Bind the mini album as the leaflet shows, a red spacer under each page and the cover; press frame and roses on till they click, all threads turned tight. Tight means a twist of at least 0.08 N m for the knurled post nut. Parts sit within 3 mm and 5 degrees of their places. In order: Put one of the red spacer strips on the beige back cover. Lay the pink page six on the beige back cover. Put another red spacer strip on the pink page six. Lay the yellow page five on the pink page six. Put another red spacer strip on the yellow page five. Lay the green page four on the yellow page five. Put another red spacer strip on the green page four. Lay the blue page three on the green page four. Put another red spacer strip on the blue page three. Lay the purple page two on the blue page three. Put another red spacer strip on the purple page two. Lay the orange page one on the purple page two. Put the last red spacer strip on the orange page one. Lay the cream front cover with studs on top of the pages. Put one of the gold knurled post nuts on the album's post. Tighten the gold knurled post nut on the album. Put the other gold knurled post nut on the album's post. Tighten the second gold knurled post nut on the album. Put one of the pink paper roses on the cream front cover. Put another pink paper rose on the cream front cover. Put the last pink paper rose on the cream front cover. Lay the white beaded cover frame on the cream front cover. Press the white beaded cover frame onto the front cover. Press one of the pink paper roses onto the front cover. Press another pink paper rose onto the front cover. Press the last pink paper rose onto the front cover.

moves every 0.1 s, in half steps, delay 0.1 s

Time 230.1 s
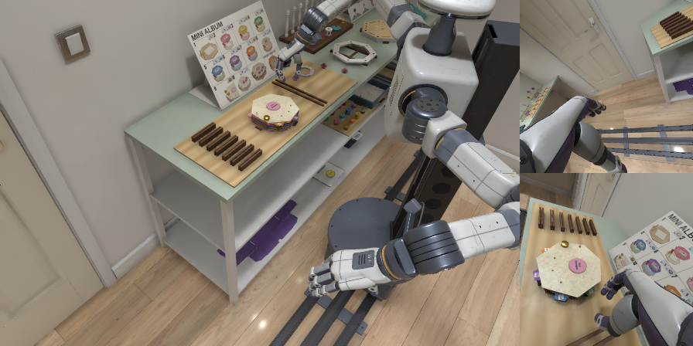C547 R537705573511599489402509483034t515523624i524571625m507571626r490541566l479539559e617640634 L546677338500600500597500476096t515512623i521394624m504394625r487393622l472396602e638652364

R538518618488468494500
R537518617486466495500
R538520618486466495500
R536520617486468495500
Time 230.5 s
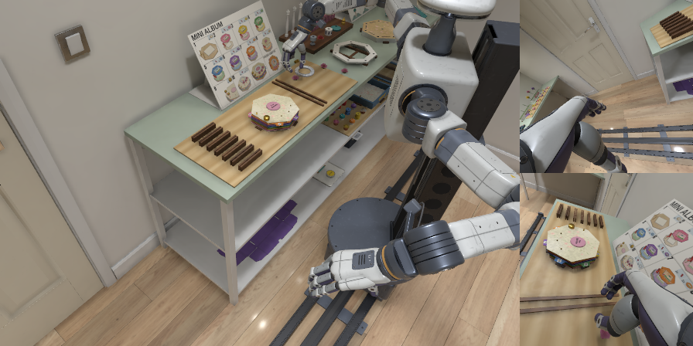C547 R545709599519597482409510459034t515523624i524571625m507571626r490541566l479539559e637652639 L546677338500600500597500476096t515512623i521394624m504394625r487393622l472396602e638652364

R534520617485468497500
R527520617485468497500e492506500
R517520617485468497500e463500498
R500520615485468497500e427494494
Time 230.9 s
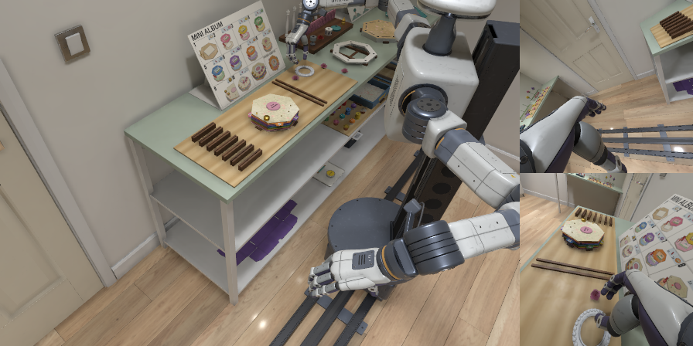C547 R551712620524594477418507443034t515523624i524571625m507571626r490541566l479539559e638654639 L546677338500600500597500476096t515512623i521394624m504394625r487393622l472396602e638652364

R487522610485470497500
R478520600487474497500
R476518584489478498500
R480514564492484500500e394540469 Le500500500
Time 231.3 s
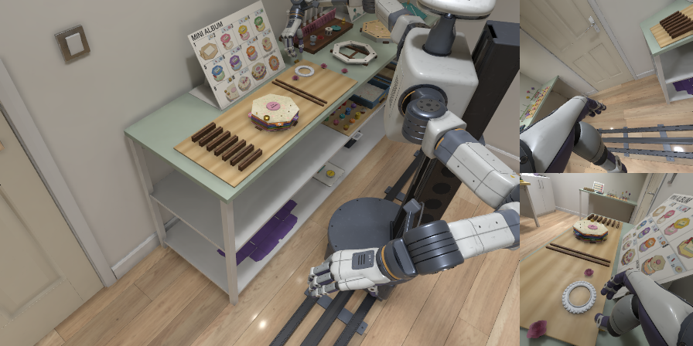C547 R549716640530591473430502428034t515523624i524571625m507571626r490541566l479539559e622655637 L546677338500600500597500476096t515512623i521394624m504394625r487393622l472396602e638652364

R485510542494490499500e417540470
R493506522498494499500
hold
hold
